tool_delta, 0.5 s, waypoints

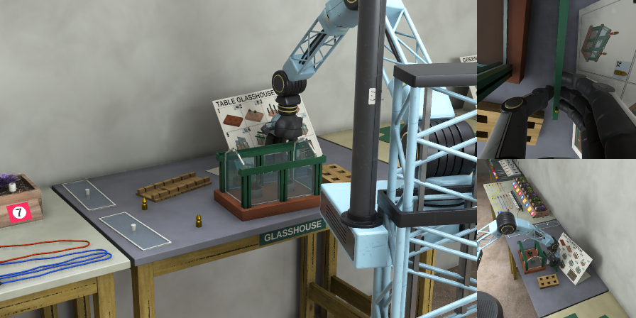R 141 744 2249, -5 100 7, -60 -8 79, 5, tips 0 -15 175, 30 14 178, 0 13 178, -30 13 177. Base. Camera 792, 0 31 95, 100 1 0

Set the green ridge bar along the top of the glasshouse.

R514491373500500503495t500533481i500482492m500480491r500483492
